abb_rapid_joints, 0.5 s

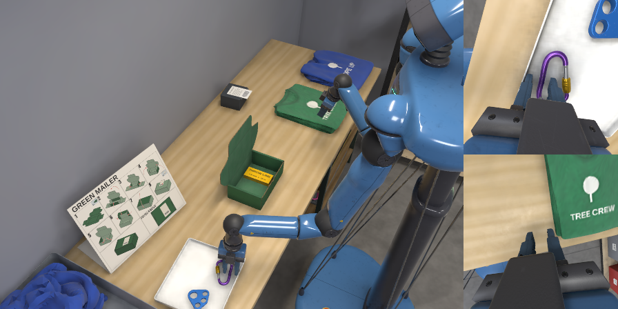R joints 29 -5 129 0 -102 -29, 403 -395 964, 32 -18 -93, -3 -98 18, 26. L joints 27 9 85 -10 -91 80, 435 440 799, -5 17 -98, 96 29 1, 32. Torso joints 727. Base. Camera 36 1213 2230, 33 -64 -70, -88 -47 1
T_ROB_R: MoveAbsJ [29.0,-5.2,128.9,0.0,-102.5,-29.1], vmax, fine, tool0;
T_ROB_R: g_MoveTo 25.7;
T_ROB_L: MoveAbsJ [27.0,8.7,84.5,-10.0,-91.0,79.8], vmax, fine, tool0;
T_ROB_L: g_MoveTo 31.6;
Set_torso [727.2];
Set_base [0.0,0.0,0.0];

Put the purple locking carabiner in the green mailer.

T_ROB_L: g_MoveTo 0.0;
Set_base [0.2,0.0,0.0];
